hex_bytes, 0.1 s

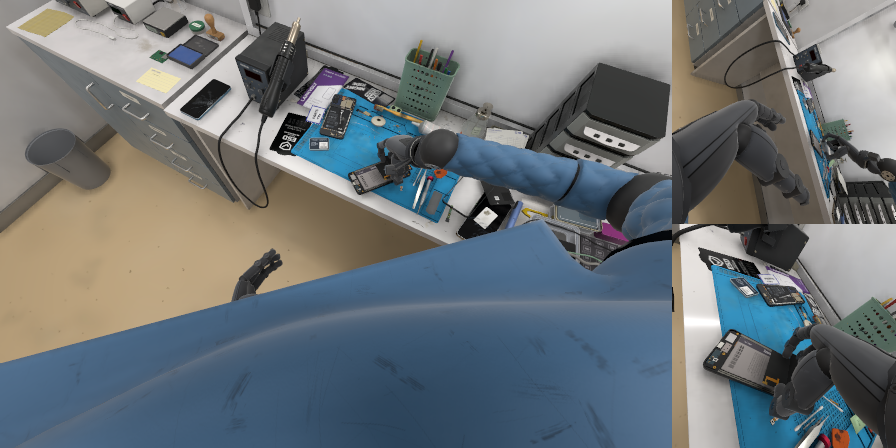R 142 592 420, -4 100 -2, -26 1 97, 25, tips 17 18 108, 27 75 109, 6 45 64, -14 42 57. L -124 582 135, 87 -8 48, 42 -37 -83, 96, tips 17 13 122, 29 -106 124, 6 -107 125, -18 -107 121. Head -15 66. Camera 1370, 0 91 40, 100 0 0

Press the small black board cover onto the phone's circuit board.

7FF80282D800800800E38800800800800800800800800800800800800800800800800800800000800800800800800800800800800800800800800800
